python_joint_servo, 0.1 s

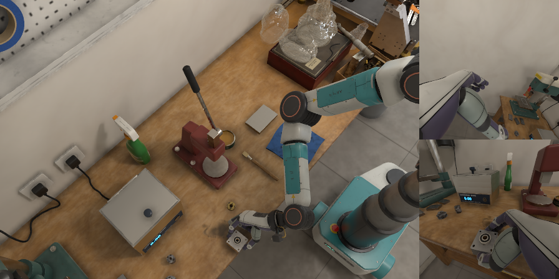R joints 19 43 -50 98 -13 -82 156, 507 -330 27, 67 1 -74, 2 -100 0, 44, tips 15 16 122, 24 75 123, 7 75 122, -8 30 73, -17 31 65. L joints 69 28 -28 116 49 -90 94, 556 45 568, 27 -79 -55, -95 -33 0, 93, tips 15 10 122, 21 -103 119, 4 -105 123, -13 -106 119, -28 -101 98. Torso joints 448. Camera 704 -204 1136, -32 -35 -88, -68 73 -4
right.servo_j([0.328, 0.755, -0.880, 1.710, -0.235, -1.429, 2.727])
right.gripper.move(0.044)
right.move_thumb(0.015, 0.016, 0.122)
right.move_index(0.024, 0.075, 0.123)
right.move_middle(0.007, 0.075, 0.122)
right.move_ring(-0.008, 0.030, 0.073)
right.move_little(-0.017, 0.031, 0.065)
left.servo_j([1.205, 0.491, -0.485, 2.025, 0.857, -1.566, 1.643])
left.gripper.move(0.093)
left.move_thumb(0.015, 0.010, 0.122)
left.move_index(0.021, -0.103, 0.119)
left.move_middle(0.004, -0.105, 0.123)
left.move_ring(-0.013, -0.106, 0.119)
left.move_little(-0.028, -0.101, 0.098)
torso.move(0.448)

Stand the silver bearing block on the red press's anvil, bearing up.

right.servo_j([0.289, 0.813, -0.850, 1.843, -0.217, -1.501, 2.715])
right.gripper.move(0.029)
right.move_thumb(0.018, 0.042, 0.114)
right.move_index(0.022, 0.059, 0.120)
right.move_middle(0.006, 0.061, 0.119)
right.move_ring(-0.008, 0.029, 0.069)
right.move_little(-0.016, 0.030, 0.061)
left.servo_j([1.205, 0.491, -0.485, 2.026, 0.857, -1.566, 1.644])
